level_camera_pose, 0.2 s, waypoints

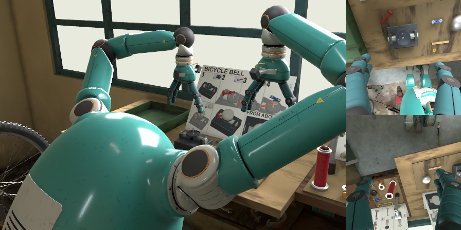R 246 321 850, 0 100 0, -67 0 74, 126, tips 0 -75 146, 12 74 147, -12 74 147. L 31 399 1158, 0 100 0, 67 0 -74, 126, tips 0 75 145, 12 -74 147, -12 -74 147. Base. Camera 603, -1 35 94, 100 3 0
R561580463500600500433500574126t500500500i500500500m500500500 L508600539500600500567500426126t500500500i500500500m500500500 B500500500

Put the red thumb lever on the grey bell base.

R561580462 B507491503
